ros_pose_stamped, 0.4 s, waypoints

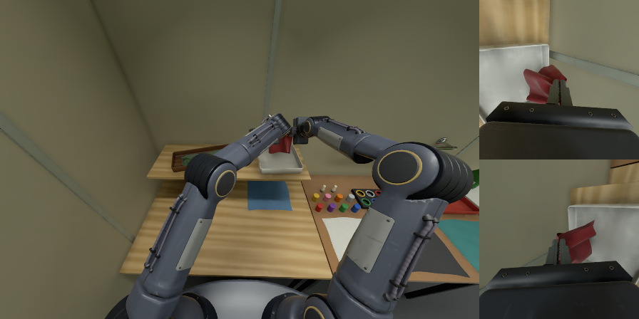R 712 -253 408, 77 8 -64, -64 0 -77, 3. L 712 -153 408, 77 -9 -63, 64 0 77, 2. Base. Head 0 42. Camera 57 -2 835, 74 0 -67, 0 -100 0
right_pose: {position: {x: 0.7122, y: -0.2533, z: 0.4078}, orientation: {x: -0.652, y: 0.627, z: -0.276, w: 0.326}}
right_gripper: {position: 0.0029}
left_pose: {position: {x: 0.7118, y: -0.1532, z: 0.4078}, orientation: {x: 0.653, y: 0.625, z: 0.273, w: 0.329}}
left_gripper: {position: 0.0017}
base: {forward: 0.0000, left: 0.0000, turn_left: 0.000}
head: {pan: -0.001, tilt: 0.735}

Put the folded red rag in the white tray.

right_pose: {position: {x: 0.7429, y: -0.2496, z: 0.3942}, orientation: {x: -0.647, y: 0.614, z: -0.294, w: 0.343}}
right_gripper: {position: 0.0017}
left_pose: {position: {x: 0.7422, y: -0.1491, z: 0.3930}, orientation: {x: 0.641, y: 0.621, z: 0.295, w: 0.343}}
left_gripper: {position: 0.0000}
base: {forward: 0.0000, left: 0.0001, turn_left: 0.000}
head: {pan: -0.001, tilt: 0.736}
